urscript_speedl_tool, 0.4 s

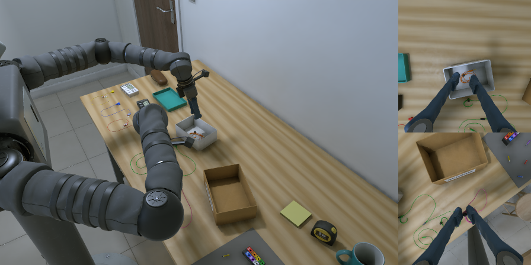R -112 776 691, 18 98 0, 3 -1 -100, 10. L -44 797 1082, 19 98 8, 37 0 -93, 27. Camera 917, -2 64 77, 100 4 0

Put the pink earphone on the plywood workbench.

speedl(in_tool([0.018, -0.010, 0.158, 0.00, -0.01, 0.00]), a=5) # right
rq_move(255) # right
speedl(in_tool([0.000, 0.000, 0.000, 0.00, 0.00, 0.00]), a=5) # left
rq_move(200) # left
